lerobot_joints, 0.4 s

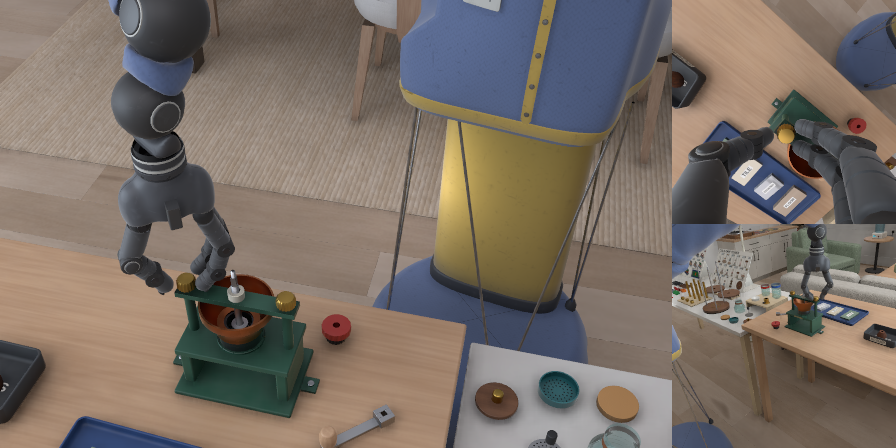R joints 127 36 -131 107 -65 23 20, 754 -257 186, -1 0 -100, -71 71 1, 26, tips 0 -25 177, 15 23 178, -15 23 178. Torso joints 582. Camera 1332 227 925, -68 -31 -67, -41 91 0
{"j1.pos": 127.1, "j2.pos": 36.1, "j3.pos": -131.3, "j4.pos": 106.8, "j5.pos": -65.2, "j6.pos": 23.2, "j7.pos": 19.8, "grip.pos": 17, "thumb_x.pos": 0.0, "thumb_y.pos": -24.9, "thumb_z.pos": 176.8, "index_x.pos": 15.2, "index_y.pos": 23.3, "index_z.pos": 177.8, "middle_x.pos": -15.2, "middle_y.pos": 23.0, "middle_z.pos": 178.1, "t1.pos": 582.1}

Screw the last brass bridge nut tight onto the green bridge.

{"j1.pos": 129.9, "j2.pos": 33.8, "j3.pos": -136.2, "j4.pos": 107.3, "j5.pos": -60.4, "j6.pos": 24.7, "j7.pos": -24.5, "grip.pos": 17, "thumb_x.pos": 0.0, "thumb_y.pos": -24.8, "thumb_z.pos": 176.9, "index_x.pos": 15.2, "index_y.pos": 22.8, "index_z.pos": 178.1, "middle_x.pos": -15.2, "middle_y.pos": 22.4, "middle_z.pos": 178.0, "t1.pos": 582.1}
